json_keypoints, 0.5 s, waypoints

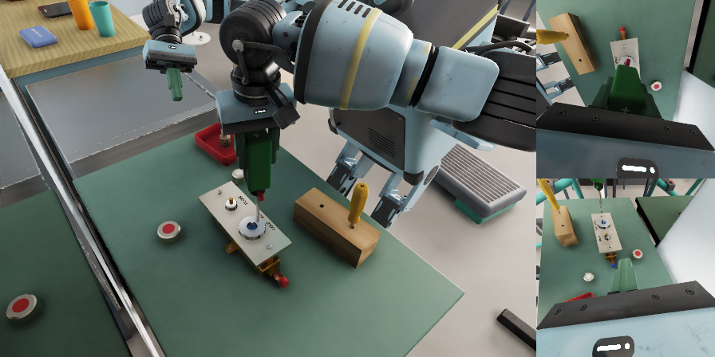R 492 -225 1098, 31 77 -55, 94 -15 31, 0. L 503 97 1137, -1 0 -100, 93 -37 -1, 42. Base. Camera 767 456 1517, -45 -56 -69, -79 61 2
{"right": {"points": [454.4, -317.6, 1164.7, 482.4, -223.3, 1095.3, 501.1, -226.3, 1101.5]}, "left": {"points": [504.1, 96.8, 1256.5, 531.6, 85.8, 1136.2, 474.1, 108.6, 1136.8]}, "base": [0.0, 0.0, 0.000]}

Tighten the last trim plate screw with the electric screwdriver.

{"right": {"points": [455.2, -318.2, 1164.7, 483.3, -223.7, 1095.4, 502.1, -226.8, 1101.7]}, "left": {"points": [506.4, -14.7, 1256.7, 528.5, -23.6, 1136.5, 482.2, -5.3, 1136.9]}, "base": [0.2, 0.0, 0.000]}
